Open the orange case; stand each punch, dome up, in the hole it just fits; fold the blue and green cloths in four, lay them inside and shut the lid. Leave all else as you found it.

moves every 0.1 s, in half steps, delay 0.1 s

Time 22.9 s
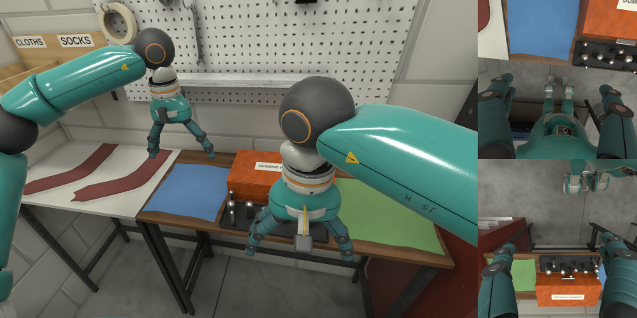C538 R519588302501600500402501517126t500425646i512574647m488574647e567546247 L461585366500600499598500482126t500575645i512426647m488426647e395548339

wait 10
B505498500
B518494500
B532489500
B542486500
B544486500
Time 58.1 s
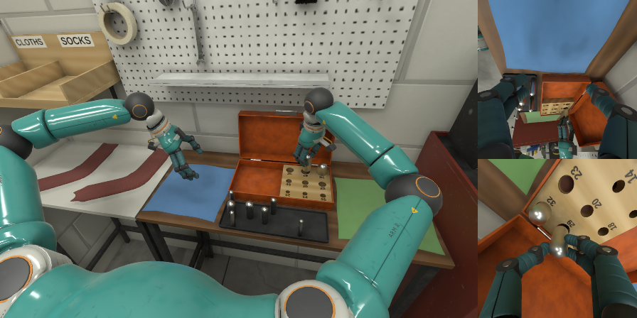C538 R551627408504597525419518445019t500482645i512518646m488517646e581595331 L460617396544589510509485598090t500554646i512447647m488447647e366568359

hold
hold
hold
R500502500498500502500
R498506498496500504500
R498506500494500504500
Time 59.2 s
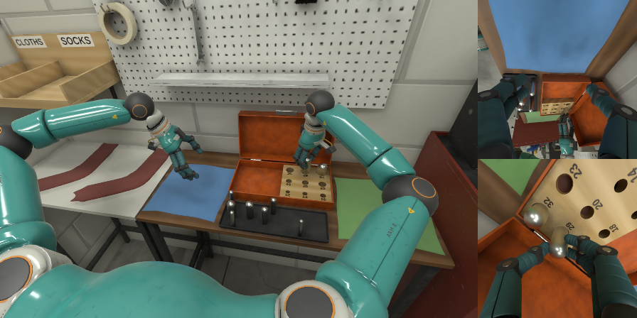C538 R551630408501598521418513444019t500482645i512518646m488517646e581597332 L460617396544589510509485598090t500554646i512447647m488447647e366568359

R498514500
R498516498
R500514498
R502510500
R500506500
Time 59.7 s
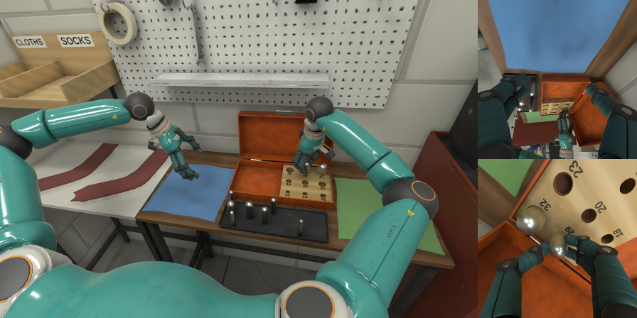C538 R551635408501598521418512444019t500482645i512518646m488517646e581599332 L460617396544589510509485598090t500554646i512447647m488447647e366568359

hold
R500500500
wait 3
R500500500t500508498i500493498m500493498
Rt500499500i500499500m500499500
Rt500499500i500502500m500502500
Rt500498500i500503500m500503500
Rt500497500i500504500m500504500
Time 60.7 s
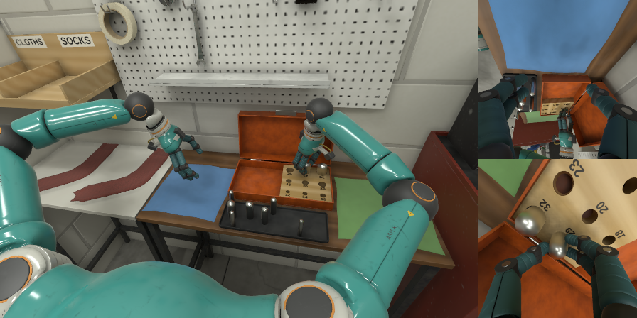C538 R551636408501598521418512444023t500480645i512520647m488519647e581600332 L460617396544589510509484598090t500554646i512447647m488447647e366568359

Rt500495500i500505500m500506500
hold
Rm500503500
hold
hold
R500494500
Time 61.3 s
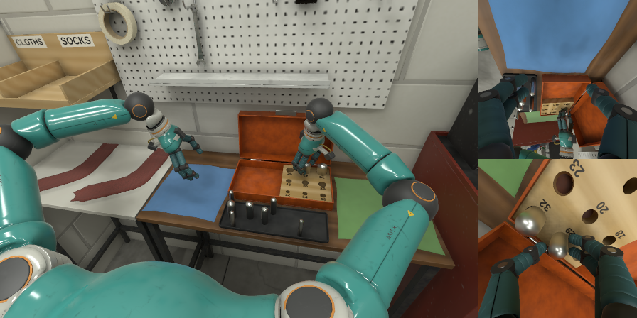C538 R551636408501598521418512444033t500474645i512525647m488525647e581600332 L460617396544589510509485598090t500554646i512447647m488447647e366568359

R500482500
R500470498
R498460498
R500466498
R500484500
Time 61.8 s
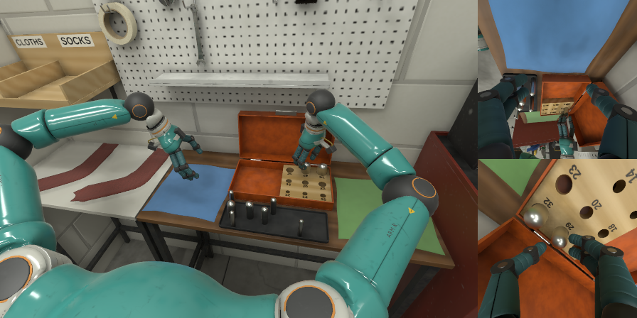C538 R551628408500598521418512444033t500474645i512525647m488525647e580596332 L460617396544589510509484598090t500554646i512447647m488447647e366568359

hold
hold
hold
R487492483t500497500i500502500m500502500
R472484465
R458482456
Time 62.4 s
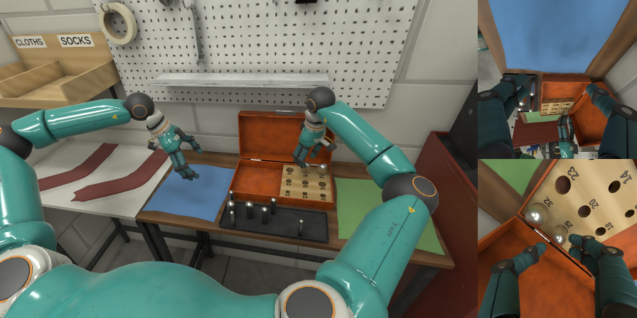C538 R550627407500598521418512444034t500474645i512525647m488525647e581596332 L460617396544589510509485598090t500554646i512447647m488447647e366568359

R446484453
R432486451500502500500
R424488450e494480504
R417492448502502500500e490470506
R416492450502504500500
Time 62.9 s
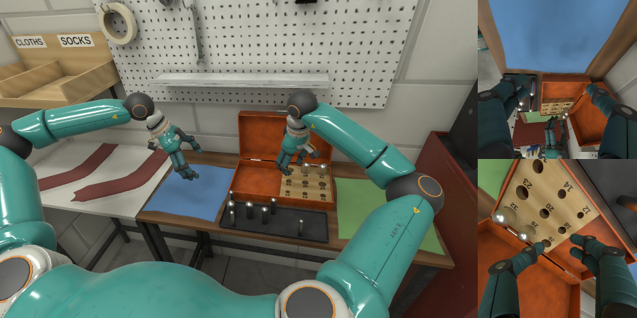C538 R532623393502597522417514445038t500472645i512527647m488527647e581591331 L460617396544589510509485598090t500554646i512447647m488447647e366568359

R414496452e477480523
R418498454500504500500e471472521
R422498456502504500500
R424500460
R430502463502502502500e465478524
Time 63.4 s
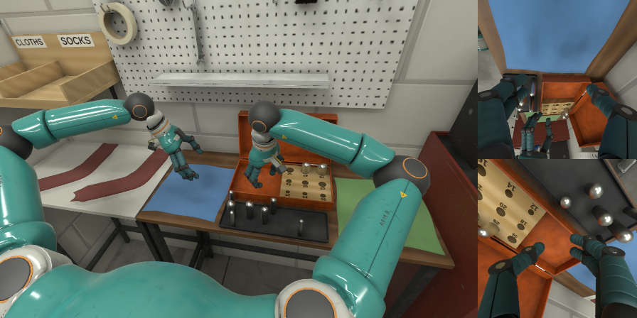C538 R509622380503597525416516449038t500472645i512527647m488527647e572586339 L460617396544589510509485598090t500554646i512447647m488447647e366569359

R438504467502504502500e469470517
R447506470502504500500e467480520
R453508474502504500500
R461508478
R469506481502502500500
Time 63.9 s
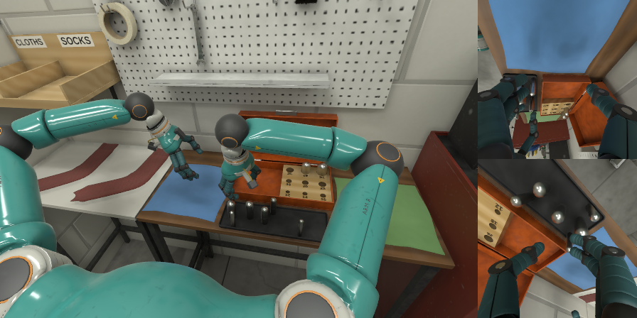C538 R495623372504596527414517452038t500472645i512527647m488527647e564582343 L460617396544589510509485598090t500554646i512447647m488447647e366569359

R475508485502504500500
R481508487502504500500
R488508491
R492508494502502500500
R496508496
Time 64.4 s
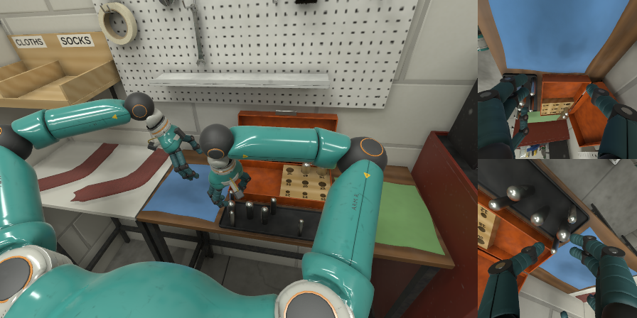C538 R488625368505596529413518455038t500472645i512527647m488527647e558582347 L460617396544589510509484598090t500554646i512447647m488447647e366569359

R498506498
hold
hold
hold
R500514502
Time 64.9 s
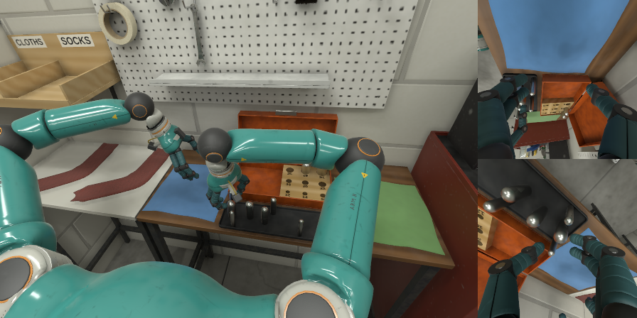C538 R488626368505596529413518455038t500472645i512527647m488527647e558582347 L460617396544589510509484598090t500554646i512447647m488447647e366569359

R500528504
R500532504
R500528502
R500522500
R500518498
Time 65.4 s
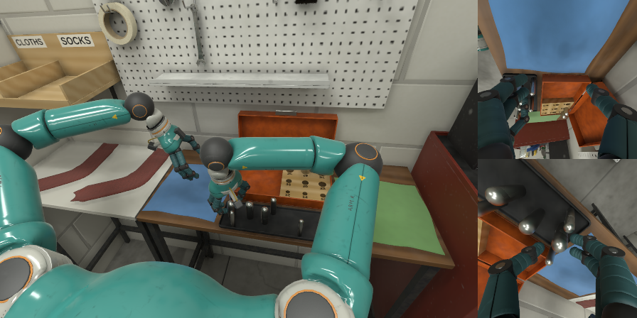C538 R488634369505596529412518455038t500472645i512527647m488527647e559587347 L460617396544589510509485598090t500554646i512447647m488447647e366569359

R500512500
R500506500
hold
Rt500502500i500498500m500498500
Rt500503499i500497499m500496499
Rt500502500i500498500m500498500
Rt500503499i500497499m500496499
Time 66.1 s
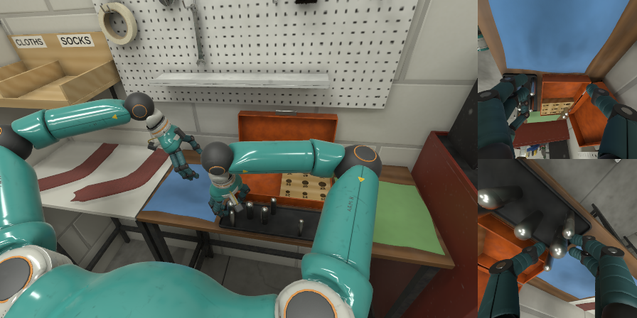C538 R488635369505596529413518455034t500474645i512525646m488524647e559588348 L460617396544589510509484598090t500554646i512447647m488447647e366569359

Rt500502501i500497500m500497500
Rt500503501i500496500m500495500
Rt500503501i500496501
Rt500505500i500496500m500495500
Rt500505500i500495500m500495500
Rt500505500i500495500m500495500
Rt500505500i500498500m500495500
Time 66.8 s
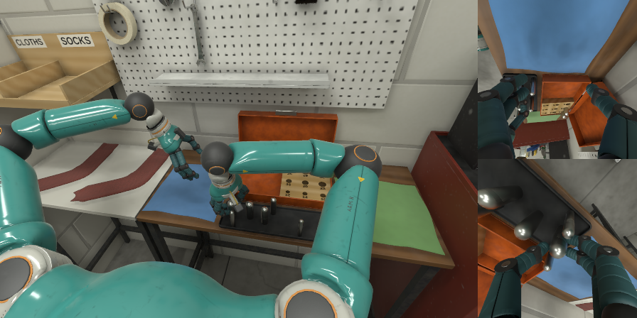C538 R488635369505596529413518455021t500480646i512519647m488517647e559588348 L460617396544589510509484598090t500554646i512447647m488447647e366569359

Rt500505498i500497499m500497499
Rt500511495i500493497m500493497
Rt500515493i500488495m500489495
hold
Rt500514495i500488496m500488496
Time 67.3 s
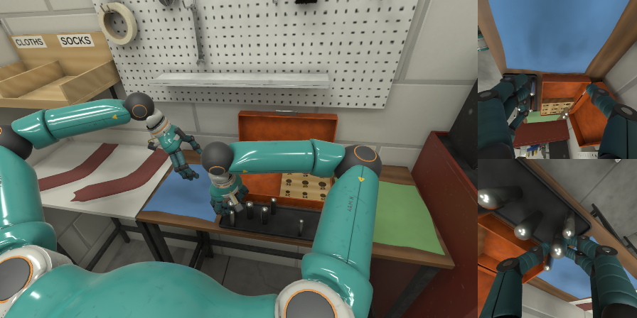C538 R488635369505596529413518455017t500483645i512518646m488516646e559588348 L460617396544589510509485598090t500554646i512447647m488447647e366569359

hold
hold
R500488500
R502474502
R510456510
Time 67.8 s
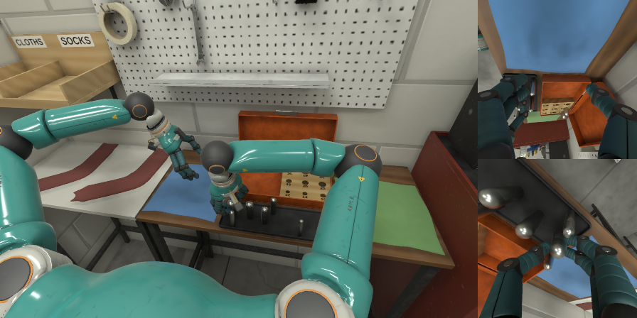C538 R488633369505596529413518455017t500483645i512518646m488516647e559586347 L460617396544589510509485598090t500554646i512447647m488447647e366569359

R523444519
R540448534
R552462546
R563478555
R571486561e541502472
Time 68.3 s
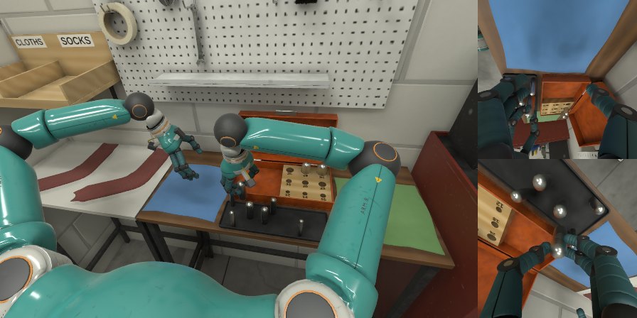C538 R500622379505596529413518455017t500483645i512518646m488516647e566583342 L460617396544589510509484598090t500554646i512447647m488447647e366569359

R573494563e537500472
R573500563
R571504561
R567504559
R561506553
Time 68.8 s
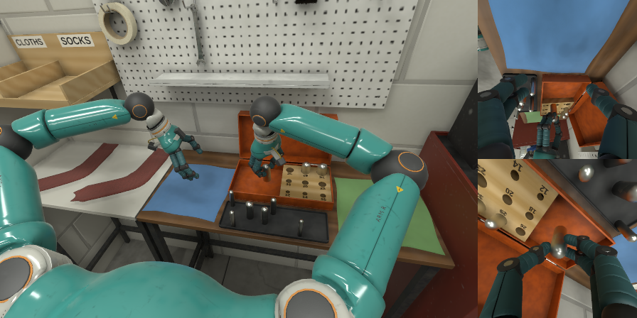C538 R519622395505596528413517455017t500483645i512518646m488516647e574585336 L460617396544589510509484598090t500554646i512447647m488447647e366569359

R556506547
R550508542
R544508536
R535506530
R529506525
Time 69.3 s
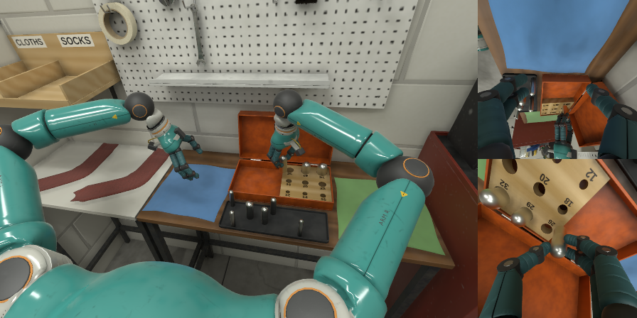C538 R533624406505596528413517455017t500483645i512518646m488516647e576587335 L460617396544589510509484598090t500554646i512447647m488447647e366569359

R523506521
R519504517
R513504511
R510504508
R506502506
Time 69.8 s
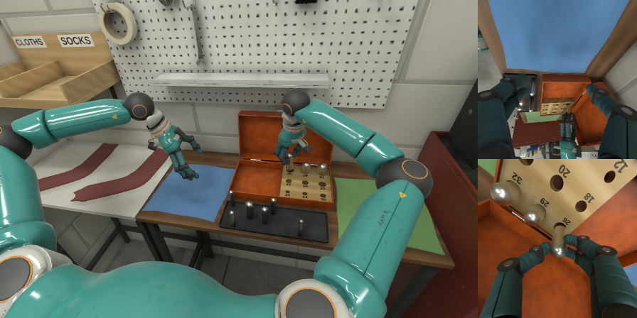C538 R537626411505596528413518455017t500483645i512518646m488516647e576588335 L460617396544589510509485598090t500554646i512447647m488447647e366569359

R504502504
hold
hold
hold
R500502498498500502500t500513495m500487495
R500506498496500506500
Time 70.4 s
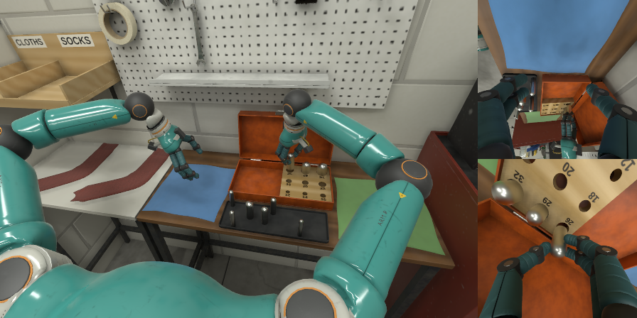C538 R538627411504596528412517455017t500483645i512518646m488516647e576589335 L460617396544589510509485598090t500554646i512447647m488447647e366569359

R502508500496500506500
R502506500496500504500
R500506500496500504500
R500508500498500504500
R502512502
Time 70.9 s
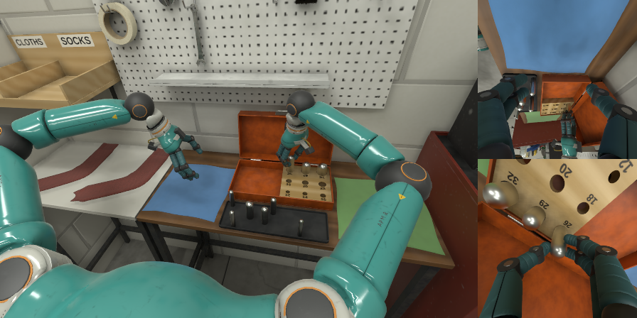C538 R538629411500597525412512454017t500483645i512518646m488516647e577590335 L460617396544589510509485598090t500554646i512447647m488447647e366569359

R502514500
R500516500
R500514500
R498512500
R498510498
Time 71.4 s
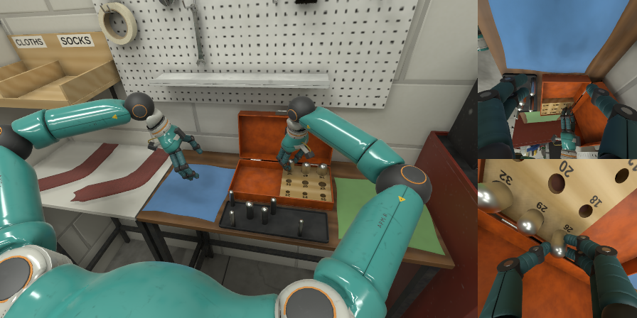C538 R538634411499597525412511454017t500483645i512518646m488516647e577592335 L460617396544589510509485598090t500554646i512447647m488447647e366569359

R500508498
R502504500
hold
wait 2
R498500500t500507498i500494498m500493498
Rt500499500i500499500m500499500
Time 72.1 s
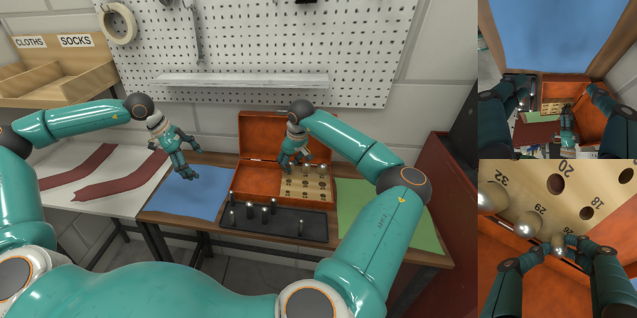C538 R538635411499597525412511454017t500483645i512518646m488516647e578593335 L460617396544589510509485598090t500554646i512447647m488447647e366569359

Rt500499500i500502500m500502500
Rt500498500i500503500m500503500
Rt500497500i500504500m500504500
Rt500495500i500505500m500506500
Ri500503500
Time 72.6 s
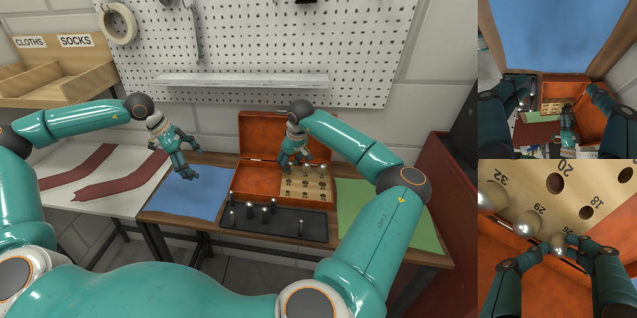C538 R538635411499597525412511454024t500479645i512521647m488520647e577593335 L460617396544589510509485598090t500554646i512447647m488447647e366569359

hold
hold
hold
R502494500
R502484500
R500470498
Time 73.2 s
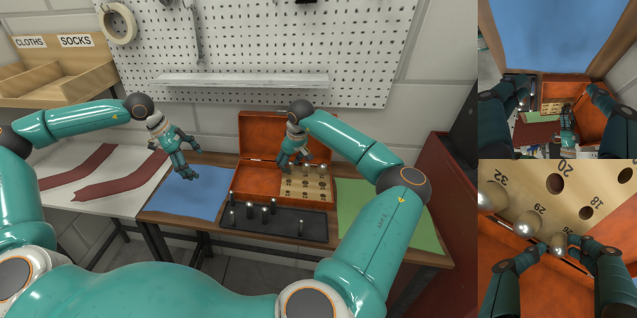C538 R538635411499597525412511454031t500476645i512523647m488524647e577593335 L460617396544589510509485598090t500554646i512447647m488447647e366569359

R498460498
R500464498
R500484500
hold
hold
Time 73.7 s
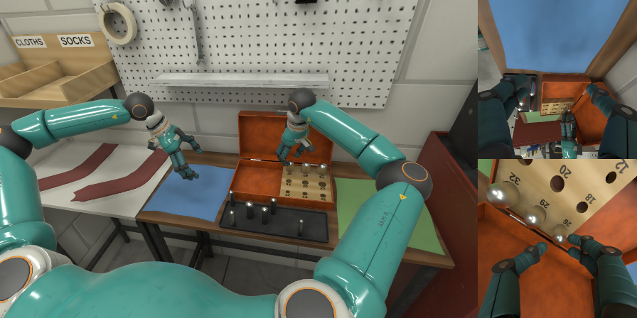C538 R538627411499597525412511454031t500475645i512523647m488524647e577590335 L460617396544589510509484598090t500554646i512447647m488447647e366569359

hold
R489490478t500498500i500502500m500502500
R478480455e513482483
R467478443498500500500
R455484438
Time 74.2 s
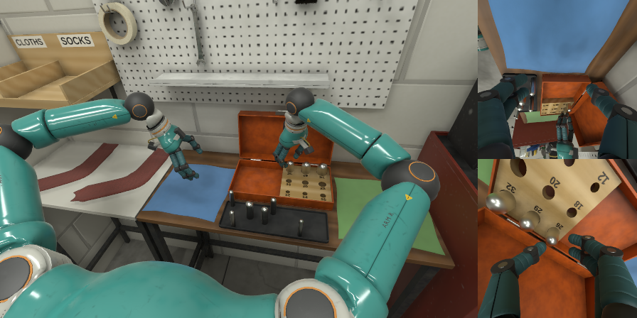C538 R534624403499597525412511454034t500474645i512525647m488526647e579587332 L460616396544589510509484598090t500554646i512447647m488447647e366568359

R447488436496500500500
R443488435494498498500
R441490435494498498500
R441494437494498500500
R445498443492498500500
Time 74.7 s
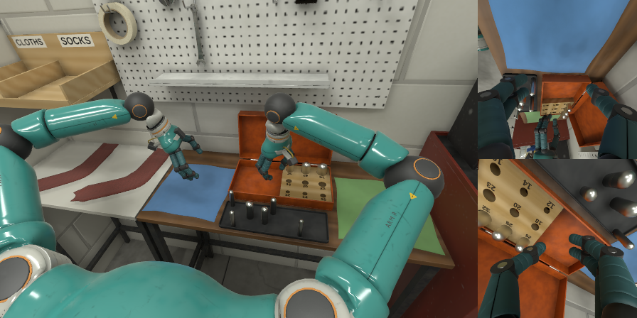C538 R520621387500598522412511453035t500474645i512525647m488526647e578585332 L460617396544589510509485598090t500554646i512447647m488447647e366568359

R447500448
R452504452494498498500
R458506456492498498500e481490515
R464508464
R471508469494500500500
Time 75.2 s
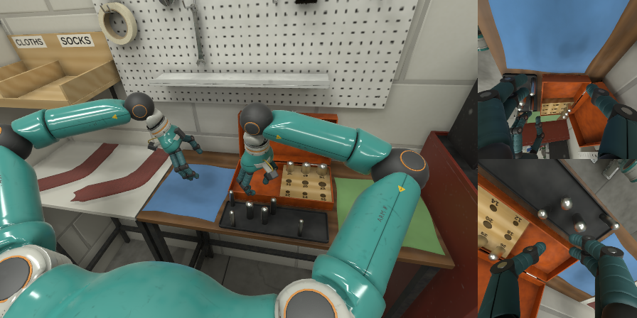C538 R507622374501599516413509452035t500474645i512525647m488526647e573583336 L460617396544589510509485598090t500554646i512447647m488447647e366568359

R477508475494498500500
R483510481494498498500
R487510487494498498500
R492510490
R496508494496500500500
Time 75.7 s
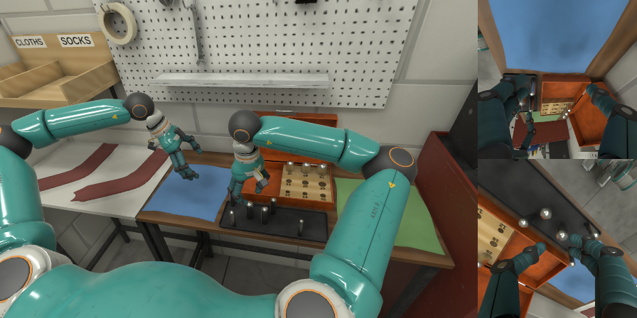C538 R501625368502599511414507450035t500474645i512525647m488526647e570583340 L460617396544589510509484598090t500554646i512447647m488447647e366568359

R498506496
hold
R500502500
hold
hold
R500514502
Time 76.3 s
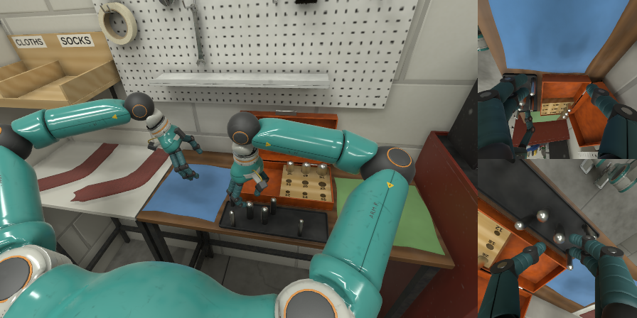C538 R501626367502599510414506450035t500474645i512525647m488526647e570584340 L460617396544589510509484598090t500554646i512447647m488447647e366568359

R502528502
R502532500
R500528500
R500522500
R500516500
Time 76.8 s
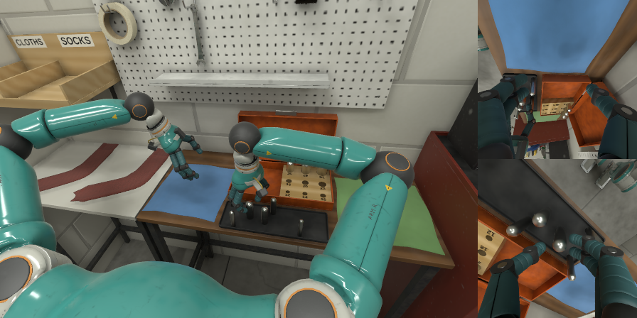C538 R501633367502599510414507450035t500474645i512525647m488526647e570588340 L460617396544589510509485598090t500554646i512447647m488447647e366568359

R500510500
R500506500
R500504500
hold
hold
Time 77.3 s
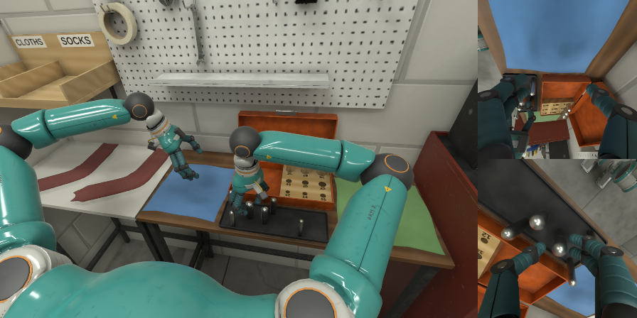C538 R501635367502599510414507450035t500474645i512525647m488526647e571588340 L460617396544589510509484598090t500554646i512447647m488447647e366568359

Rt500501500i500499500m500498500
Rt500504499i500496499m500496499
Rt500503500i500496500
Rt500505500i500495500m500494500
Ri500495500m500495500
Rt500504500i500495500m500495500
Rt500505500i500495500m500495500
Ri500495500m500495500
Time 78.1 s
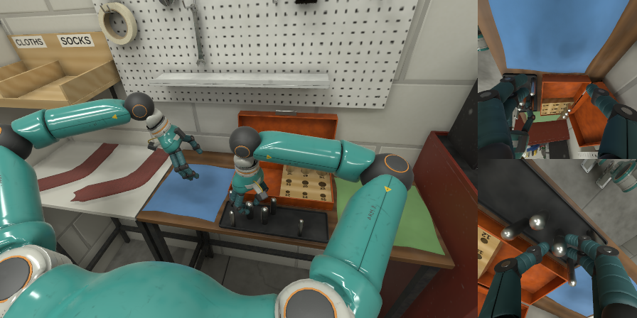C538 R501635367502599510414507450021t500480645i512518647m488518647e571589340 L460617396544589510509484598090t500554646i512447647m488447647e366568359

Rt500504500i500495500m500495500
Rt500505500i500499500m500495500
Rt500503499i500498499m500498499
Rt500507497i500494498m500495498
Rt500509496i500492497m500493497
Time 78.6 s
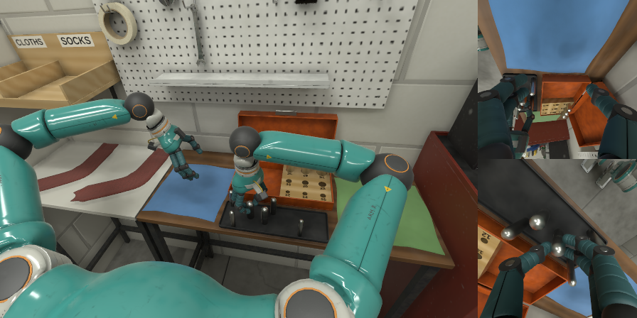C538 R501635367502599510414507450015t500483646i512516647m488515647e571589340 L460617396544589510509484598090t500554646i512447647m488447647e366568359

hold
Rt500509497i500492497m500493497
hold
hold
R500488500
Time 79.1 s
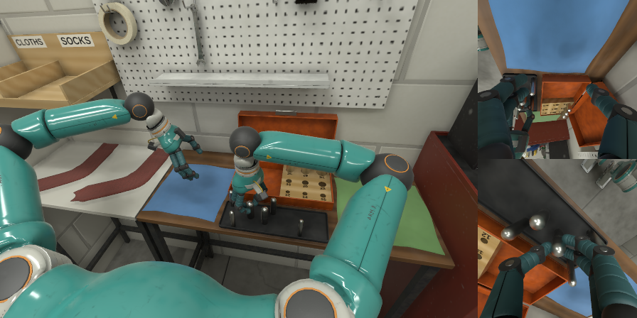C538 R501635367502599510414507450013t500484645i512515647m488514646e571589340 L460617396544589510509485598090t500554646i512447647m488447647e366568359

R500474502
R505456514
R513444529
R530452541t500510496i500491497m500493498
R544468550t500511495i500490496m500492497
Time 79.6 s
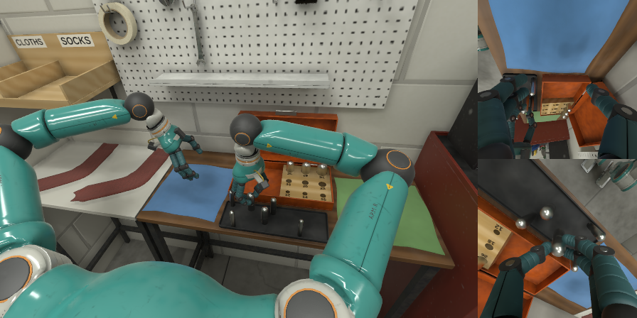C538 R503626370502599510414506450013t500484645i512515647m488514646e570585340 L460617396544589510509484598090t500554646i512447647m488447647e366568359

R558484551t500513495i500489496m500491497
R570492549502500500500t500512495
R580496542
R586500536
R587504528e534500464
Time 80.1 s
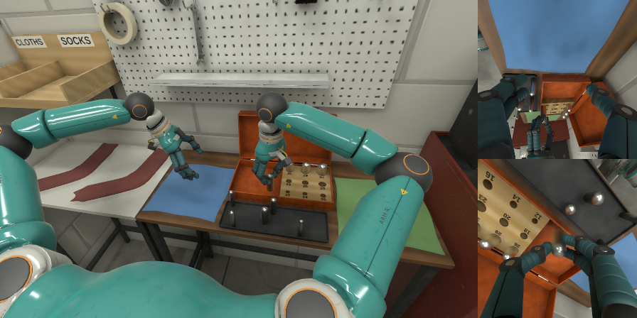C538 R522622384501599510414506450012t500485645i512515647m488514646e578585333 L460617396544589510509484598090t500554646i512447647m488447647e366568359

R587504524e530498467
R585504518e528500467
R579504512
R570504509
R562502509
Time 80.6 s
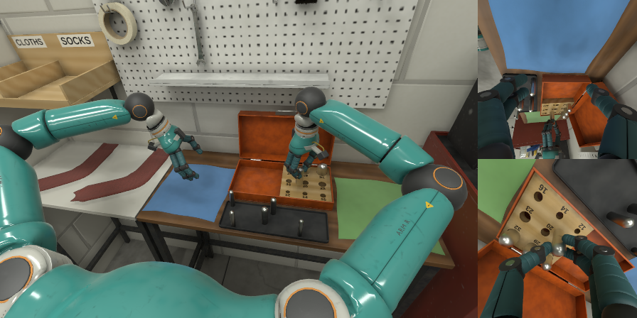C538 R545623389501599510414506450012t500485645i512515647m488514646e586586324 L460617396544589510509485598090t500554646i512447647m488447647e366569359

R554506507
R544504506
R534504504
R528504503
R520504503
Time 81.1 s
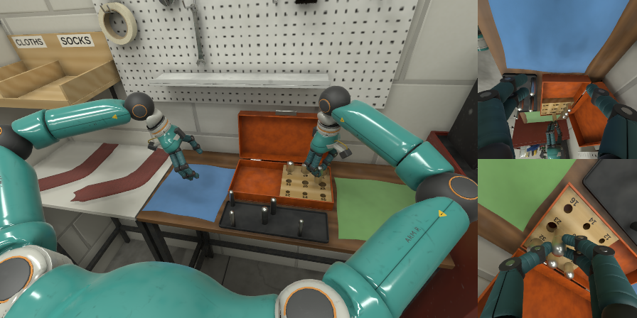C538 R558625391501599510414506450012t500485645i512515647m488514646e588587320 L460617396544589510509484598090t500554646i512447647m488447647e366569359

R514502503
R508502502
R506502500
R502502500
R500502500
